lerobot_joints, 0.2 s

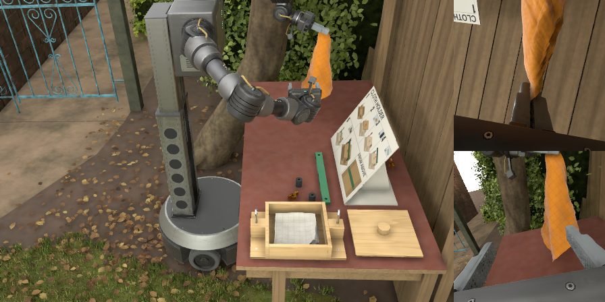R joints 74 61 -105 103 4 47 -116, 478 -186 1089, -2 100 -8, 100 2 0, 96. L joints 120 18 -124 132 -52 -64 -2, 582 94 1204, 90 -29 -32, 31 95 0, 2. Torso joints 825. Base. Camera 359 -1811 1968, -10 80 -59, 99 9 -5
{"right_j1.pos": 73.7, "right_j2.pos": 60.7, "right_j3.pos": -104.7, "right_j4.pos": 103.2, "right_j5.pos": 4.1, "right_j6.pos": 47.1, "right_j7.pos": -116.3, "right_grip.pos": 87, "left_j1.pos": 120.4, "left_j2.pos": 18.1, "left_j3.pos": -124.3, "left_j4.pos": 131.9, "left_j5.pos": -51.9, "left_j6.pos": -64.2, "left_j7.pos": -2.2, "left_grip.pos": 2, "t1.pos": 824.5, "forward.pos": 0.0, "left.pos": 0.0, "turn_left.pos": 0.0}

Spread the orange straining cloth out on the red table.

{"right_j1.pos": 78.6, "right_j2.pos": 61.4, "right_j3.pos": -106.5, "right_j4.pos": 103.4, "right_j5.pos": -2.1, "right_j6.pos": 45.7, "right_j7.pos": -117.8, "right_grip.pos": 82, "left_j1.pos": 114.5, "left_j2.pos": 30.2, "left_j3.pos": -119.2, "left_j4.pos": 131.0, "left_j5.pos": -39.6, "left_j6.pos": -62.4, "left_j7.pos": -26.7, "left_grip.pos": 0, "t1.pos": 824.5, "forward.pos": 0.1, "left.pos": 0.0, "turn_left.pos": 0.0}
